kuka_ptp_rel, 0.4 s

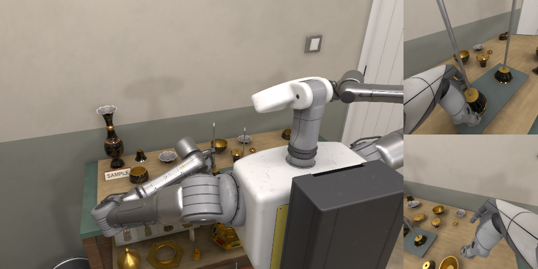R joints 45 108 -37 134 95 -38 61, 530 -325 1035, 0 50 -87, 100 0 0, 41, tips 12 11 134, 16 90 135, 7 47 80, -11 43 71. L joints 38 47 -48 133 42 -70 67, 535 62 827, -13 -37 -92, -94 34 0, 45, tips 11 -7 134, 16 -89 136, 7 -48 70, -11 -46 62. Torso joints 606. Base. Camera -466 381 1593, 85 -23 -48, -27 -96 -3

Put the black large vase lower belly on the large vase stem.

R: GRIP(41.2)
L: PTP_REL {A1 0.39, A2 0.47, A3 0.48, A4 0.25, A5 0.87, A6 -0.16, A7 0.00}
L: GRIP(55.3)
L: SET_thumb({thumb_x -0.6, thumb_y 3.4, thumb_z 0.0})
L: SET_index({index_x 0.2, index_y -6.2, index_z 0.1})
L: SET_middle({middle_x 0.0, middle_y 0.0, middle_z 6.0})
L: SET_ring({ring_x -0.2, ring_y 1.5, ring_z 5.2})
